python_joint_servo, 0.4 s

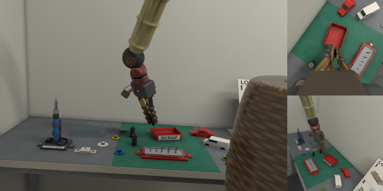R joints 17 43 40 68 -44 38 129, 584 -290 891, -14 -40 -91, -94 33 0, 7. Torso joints 409. Camera 97 529 1197, 54 -81 -21, -82 -56 7
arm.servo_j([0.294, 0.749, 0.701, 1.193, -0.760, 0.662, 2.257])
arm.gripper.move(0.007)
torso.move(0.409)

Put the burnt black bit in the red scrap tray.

arm.servo_j([0.335, 0.774, 0.746, 1.136, -0.956, 0.754, 2.412])
arm.gripper.move(0.000)
